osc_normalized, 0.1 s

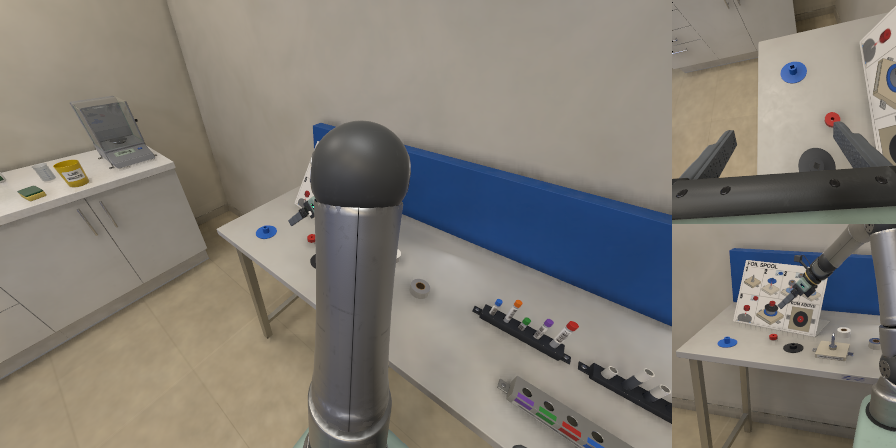R 466 -345 213, 70 10 -71, 0 -99 -14, 110. Base. Camera -11 84 668, 51 -60 -61, -76 -65 0

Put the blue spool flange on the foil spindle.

[0.146, -0.004, -0.060, -0.020, 0.054, -0.015, -1.00, 0.000, 0.000, 0.000]
